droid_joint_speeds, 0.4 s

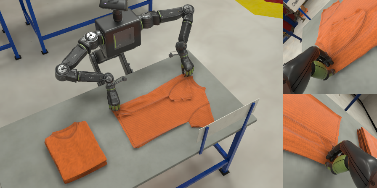R joints 82 64 -101 128 40 -73 88, 428 -245 19, -4 2 -100, 97 -22 -4, 7, tips 15 36 124, 21 58 125, 4 57 125, -13 53 122, -28 55 109. L joints 100 80 -120 125 -132 52 -117, 412 327 21, -5 0 -100, -100 -2 6, 13, tips 15 -32 125, 21 -60 125, 4 -61 125, -13 -61 121, -27 -63 110. Torso joints 355. Base. Camera 1654 -742 1721, -56 31 -77, 50 86 -1

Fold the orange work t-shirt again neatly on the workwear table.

[0.03, 0.03, -0.03, 0.00, 0.01, 0.02, -0.01, 0.93, 0.000, 0.000, 0.000, 0.000, 0.000, 0.000, 0.000, 0.000, 0.000, 0.000, 0.000, 0.000, 0.000, 0.000, 0.000, 0.02, 0.01, 0.01, -0.04, 0.07, -0.03, -0.09, 0.86, 0.000, 0.000, 0.000, 0.000, 0.000, 0.000, 0.000, 0.000, 0.000, 0.000, 0.000, 0.000, 0.000, 0.000, 0.000, -0.001, 0.000, 0.000, 0.000]
